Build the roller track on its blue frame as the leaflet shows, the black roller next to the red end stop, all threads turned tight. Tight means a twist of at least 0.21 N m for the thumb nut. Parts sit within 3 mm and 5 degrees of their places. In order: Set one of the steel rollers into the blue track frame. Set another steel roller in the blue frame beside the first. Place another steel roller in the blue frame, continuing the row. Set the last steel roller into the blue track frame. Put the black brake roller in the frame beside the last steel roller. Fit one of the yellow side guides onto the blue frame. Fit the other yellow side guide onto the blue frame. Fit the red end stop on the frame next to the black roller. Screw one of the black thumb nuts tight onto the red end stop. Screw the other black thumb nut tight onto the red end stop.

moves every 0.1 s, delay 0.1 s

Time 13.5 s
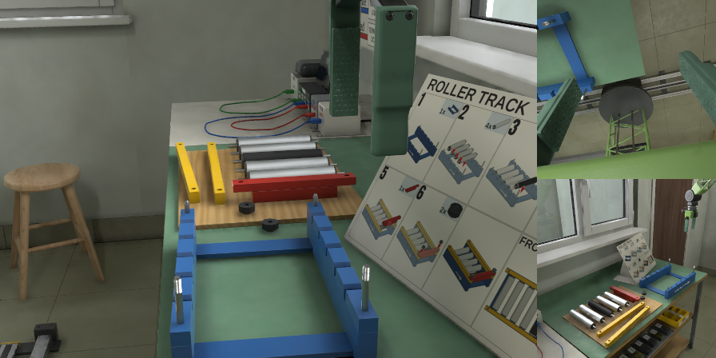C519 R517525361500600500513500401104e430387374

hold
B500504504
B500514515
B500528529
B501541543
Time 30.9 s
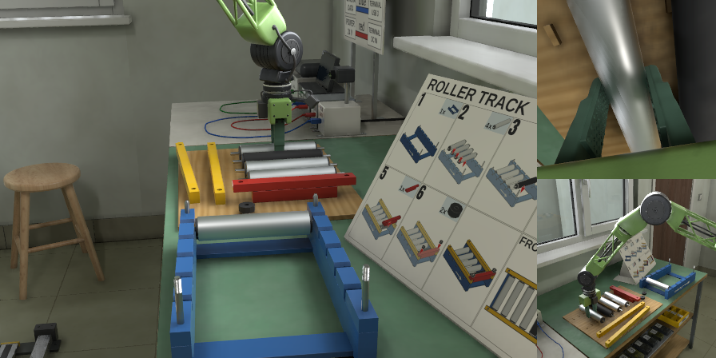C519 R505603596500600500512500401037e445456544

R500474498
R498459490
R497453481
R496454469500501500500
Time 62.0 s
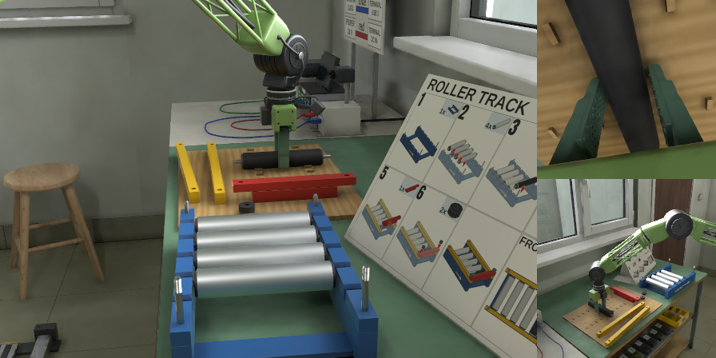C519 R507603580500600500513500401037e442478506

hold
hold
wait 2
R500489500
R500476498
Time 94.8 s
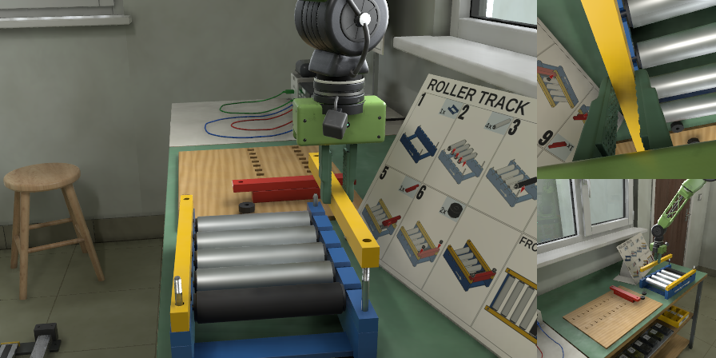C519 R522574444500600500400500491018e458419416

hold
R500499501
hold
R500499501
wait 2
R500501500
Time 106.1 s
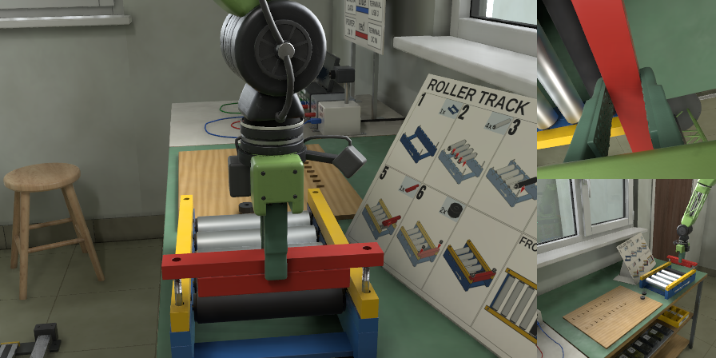C519 R501577402500600500510500401028e456408391

hold
R499499500500501500500
R499500499
R500503499
R500505500
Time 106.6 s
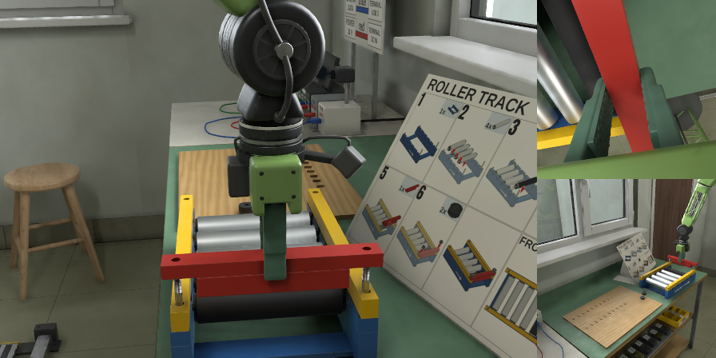C519 R501578401500600500509500400028e456408391

R500506500
R499506500
R500504500
hold
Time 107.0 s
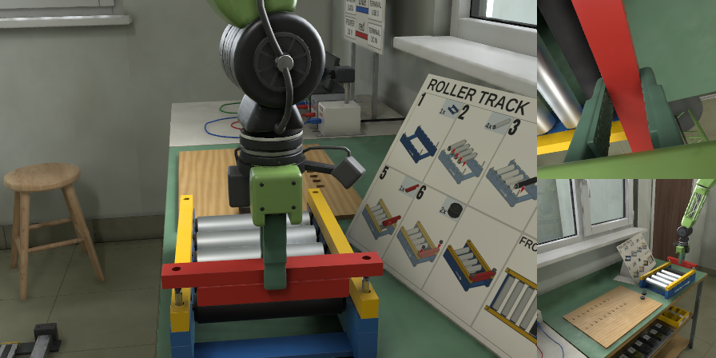C519 R500580402500600500509500400028e458410391

hold
hold
R500505500
R500511500
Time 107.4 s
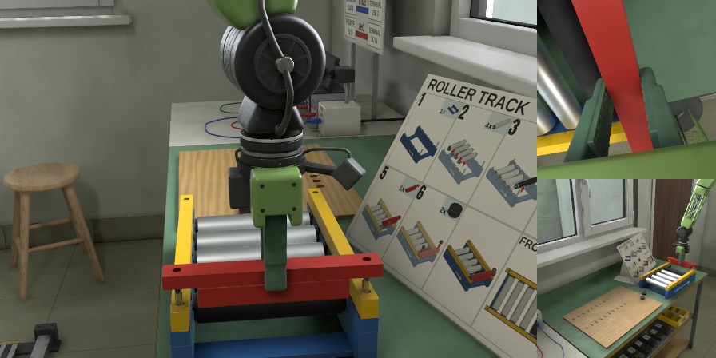C519 R500581402500600500509500400028e458411391

R500514500
R500513500
R500507500
R500504500500499500512
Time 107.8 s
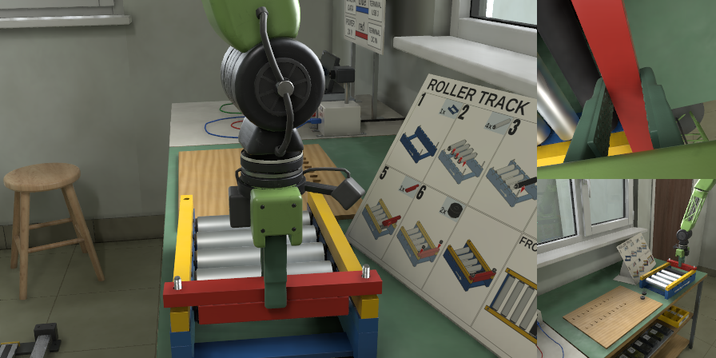C519 R501586402500600500509500400028e462415392

hold
hold
hold
hold
hold
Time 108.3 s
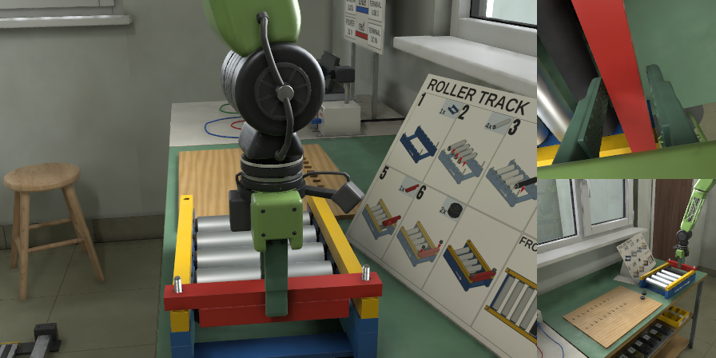C519 R500587402500600500510500401040e462415392

R500488500
R500476503500499500500
R500469516500492499500
R500471531500484500503
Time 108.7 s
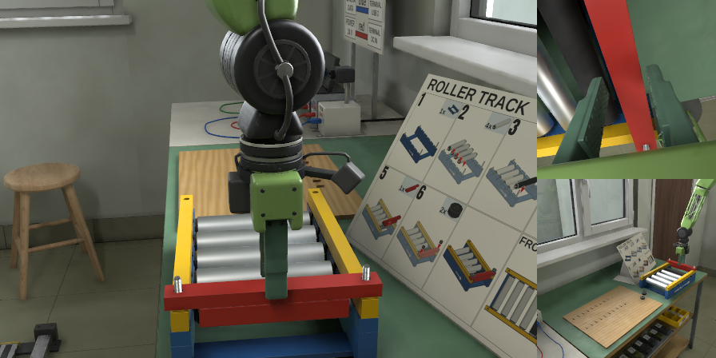C519 R501578404500600500515500401040e456409393

R499479544500478500500
R500487551500474500500
R500495554500471500500
R500498555500471501500
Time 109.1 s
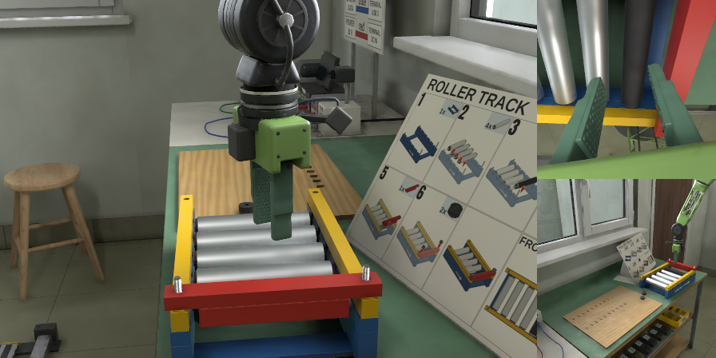C519 R501572425500600500550500413043e450407405

R499499554500472500500
R499501555501472500500
R499500555501471500500
R500500554500471500500
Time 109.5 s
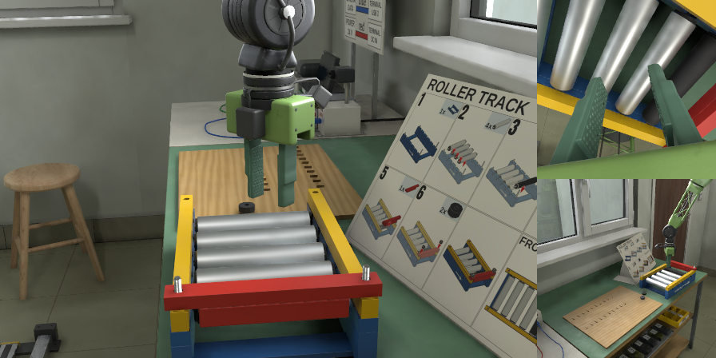C519 R500572448500600500581500441043e447410420

R500500555500472500500
R499501555501472500500
R499501555501471500500
R499503554500471500500
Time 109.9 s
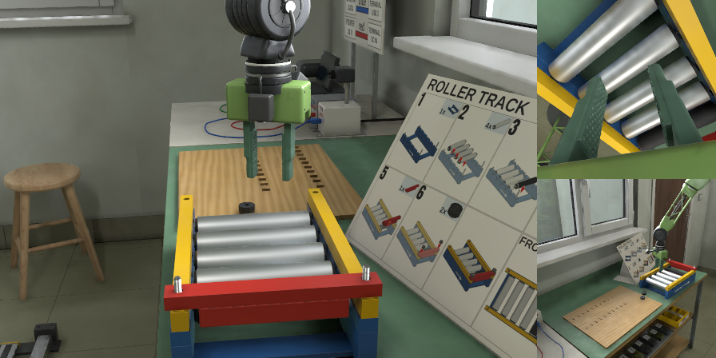C519 R500572471500600500598500480043e444415434

R500509553500472500500
R500515551501474500500
R500526545501477500500
R500535537501481500500
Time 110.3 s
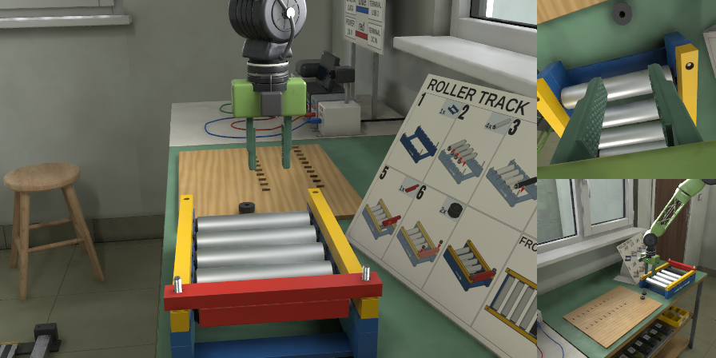C519 R500578493500600500598501519043e444425448

R500540523500488500500
R500539510500495499500
R500530503501498499500
R500520501
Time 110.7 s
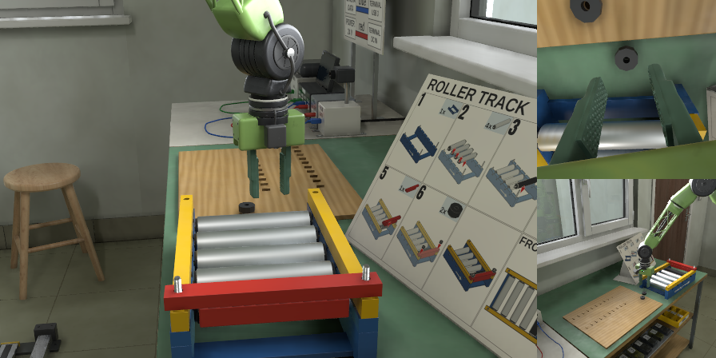C519 R500594499500600500595500530043e448437456

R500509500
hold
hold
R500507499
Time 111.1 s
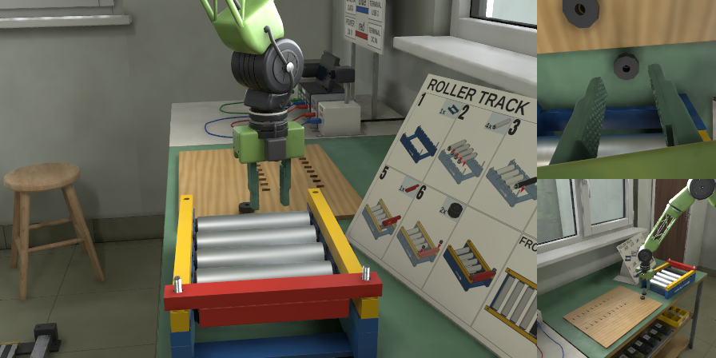C519 R500596499500600500595500531043e449438456

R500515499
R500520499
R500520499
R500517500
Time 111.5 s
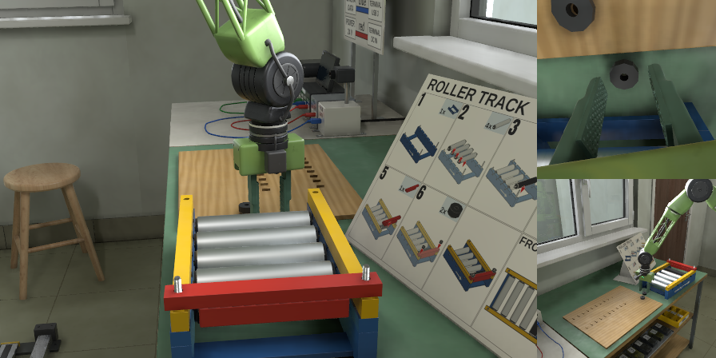C519 R500603499500600500595500530042e451443458

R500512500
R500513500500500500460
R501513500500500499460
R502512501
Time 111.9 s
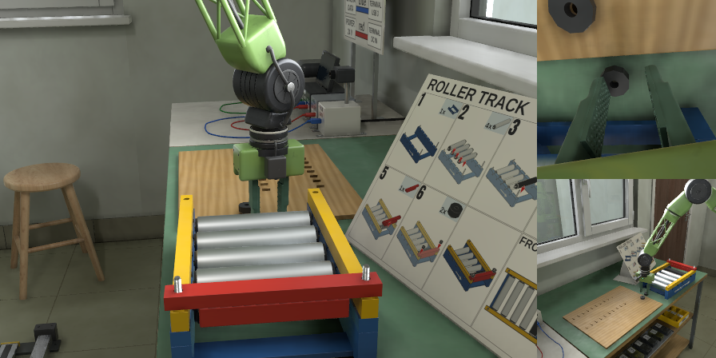C519 R499604499498600499595502531025e452444458

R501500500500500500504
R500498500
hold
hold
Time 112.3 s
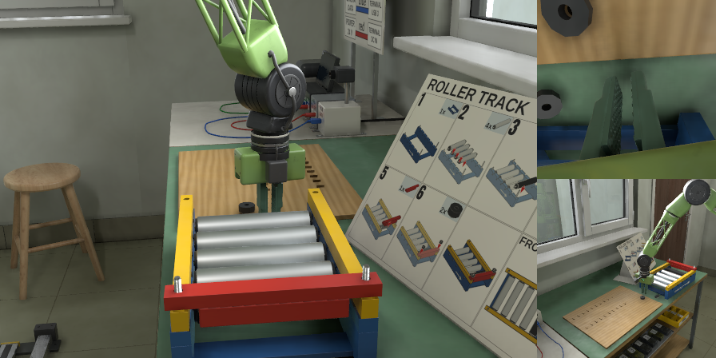C519 R499604499498600499595503531026e452445458

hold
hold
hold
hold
